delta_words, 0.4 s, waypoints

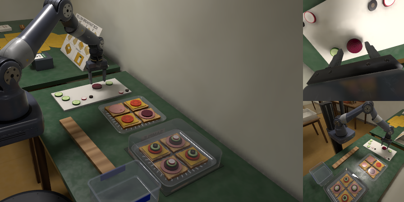R -263 740 1439, 0 100 0, -84 0 -54, 70. Base. Camera 1599, 3 51 86, 100 -6 0

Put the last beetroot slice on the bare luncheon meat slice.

R left 6 away 5 tipaway 0
